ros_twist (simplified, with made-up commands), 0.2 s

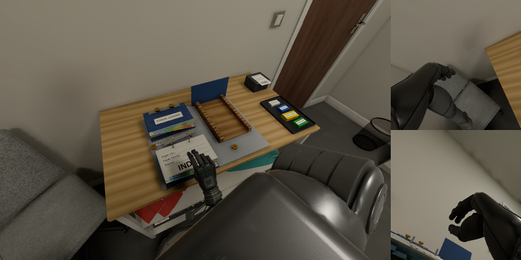R 307 -230 131, 97 -24 -9, 9 0 100, 7, tips 15 36 124, 24 58 125, 6 58 125, -10 40 63, -22 40 56. L 523 174 442, 0 0 -100, -100 0 0, 96, tips 15 12 123, 21 -106 124, 4 -106 125, -13 -107 122, -28 -104 102. Base. Head -38 50. Camera 51 -47 663, 50 -40 -77, -62 -79 0

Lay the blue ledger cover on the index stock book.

right_twist: {linear: {x: 0.181, y: -0.104, z: 0.120}, angular: {x: 0.01, y: 0.09, z: 0.07}}
right_gripper: {position: 0.007}
right_thumb: {thumb_x: 0.000, thumb_y: 0.000, thumb_z: 0.000}
right_index: {index_x: 0.000, index_y: 0.000, index_z: 0.000}
right_middle: {middle_x: 0.000, middle_y: 0.000, middle_z: 0.000}
right_ring: {ring_x: 0.000, ring_y: 0.000, ring_z: 0.000}
right_little: {little_x: -0.002, little_y: 0.000, little_z: 0.006}
left_twist: {linear: {x: 0.004, y: -0.001, z: -0.001}, angular: {x: 0.00, y: 0.00, z: 0.00}}
left_gripper: {position: 0.096}
left_thumb: {thumb_x: 0.000, thumb_y: 0.000, thumb_z: 0.000}
left_index: {index_x: 0.000, index_y: 0.000, index_z: 0.000}
left_middle: {middle_x: 0.000, middle_y: 0.000, middle_z: 0.000}
left_ring: {ring_x: 0.000, ring_y: 0.000, ring_z: 0.000}
left_little: {little_x: 0.000, little_y: 0.000, little_z: 0.000}
cmd_vel: {linear: {x: 0.000, y: 0.000}, angular: {z: 0.00}}
head: {pan: 0.00, tilt: 0.00}
